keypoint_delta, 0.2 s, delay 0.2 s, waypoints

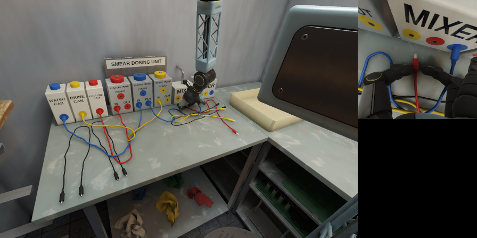R 82 520 903, -22 87 44, 80 -9 59, 18, tips 0 -22 157, 30 125 156, 0 20 160, -30 125 157. Camera 1332, 4 56 83, 100 -7 0

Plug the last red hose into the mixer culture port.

R500500500496502497503500502t500500500i500500501m500500500r500500499
